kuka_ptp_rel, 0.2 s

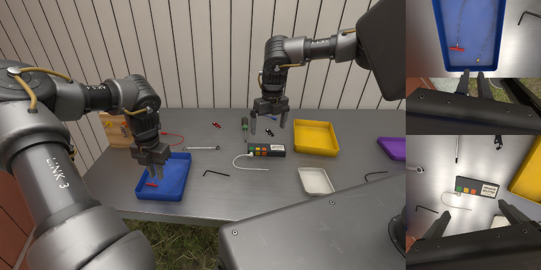R joints 118 13 -122 77 -72 32 151, 608 -179 142, 0 0 -100, 0 -100 0, 110. L joints 122 28 -125 102 -65 22 123, 539 250 106, 1 0 -100, -61 -80 -1, 19. Torso joints 662. Camera 4 214 584, 81 -19 -55, -27 -96 -7

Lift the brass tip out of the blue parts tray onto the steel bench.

R: PTP_REL {A1 -0.03, A2 -0.06, A3 -0.05, A4 -0.14, A5 0.00, A6 0.06, A7 -0.08}
L: PTP_REL {A1 -2.01, A2 -1.43, A3 -0.13, A4 -0.28, A5 1.22, A6 -1.35, A7 -2.42}
